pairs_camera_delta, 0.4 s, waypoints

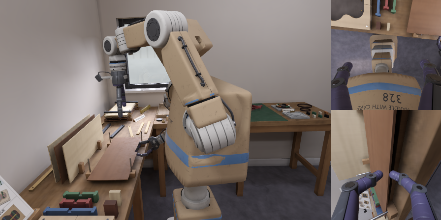R -176 273 1346, -87 49 -7, 46 86 23, 11, tips 0 -14 145, 0 14 147. L -169 -7 819, 5 96 29, -10 -28 95, 126, tips 0 75 146, 0 -74 147. Base. Camera 688, -5 -96 -29

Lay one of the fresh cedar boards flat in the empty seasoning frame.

R: position x=+4 y=-6 z=-2 rotation rx=+0.0 ry=-0.2 rz=-0.1 grip=+1 thumb thumb_x=+0 thumb_y=-1 thumb_z=+0 index index_x=+0 index_y=+0 index_z=-1 | L: position x=+0 y=+0 z=+0 rotation rx=+0.0 ry=+0.0 rz=+0.1 | base forward=+0 left=+0 turn_left=+0.0
